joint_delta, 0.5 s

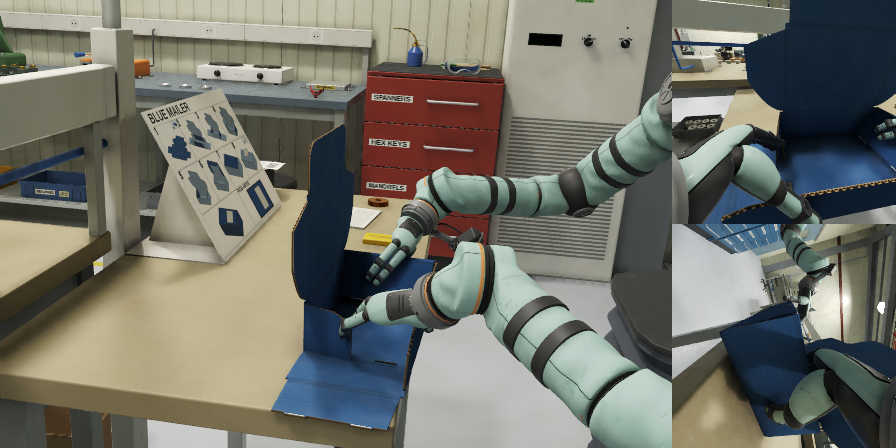R joints 29 43 -27 99 96 -48 -61, 531 -140 835, 54 25 -81, 4 95 32, 29, tips 13 23 103, 18 66 105, 3 63 105. L joints 29 42 -33 116 51 -62 95, 490 88 858, 4 -70 -71, -99 -13 7, 81, tips 13 11 103, 20 -87 105, 2 -95 104. Torso joints 230. Base. Camera 427 947 1255, 15 -94 -29, -98 -17 4

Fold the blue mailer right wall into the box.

R494496505496511506486476t501514497i500491499m500489498 L501500500498503501499500t500499501i498498499m502505501 B500500500
